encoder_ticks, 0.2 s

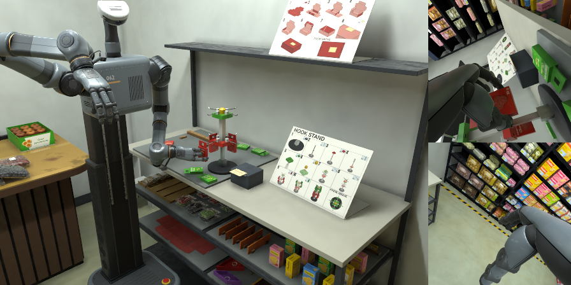R joints 1 122 16 124 100 -56 46, 525 -302 520, 0 0 -100, 100 0 0, 96, tips 17 -13 122, 29 106 123, 6 107 125, -18 107 121. L joints -34 25 -43 104 -88 -90 42, 266 301 133, 1 97 -23, -99 -2 -14, 33, tips 16 -13 124, 26 -79 125, 6 -45 64, -14 -42 57. Torso joints 858. Base. Camera 1494 -753 806, -69 64 -35, 68 73 -1
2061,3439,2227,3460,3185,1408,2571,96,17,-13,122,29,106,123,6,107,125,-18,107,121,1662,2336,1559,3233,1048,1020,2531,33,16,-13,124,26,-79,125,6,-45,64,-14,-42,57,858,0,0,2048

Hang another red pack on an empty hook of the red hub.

2056,3443,2229,3458,3187,1412,2570,96,17,-13,122,29,106,124,6,107,125,-18,107,121,1659,2347,1566,3235,1055,1028,2538,18,18,-23,123,25,-68,124,6,-45,64,-13,-42,57,858,0,0,2048
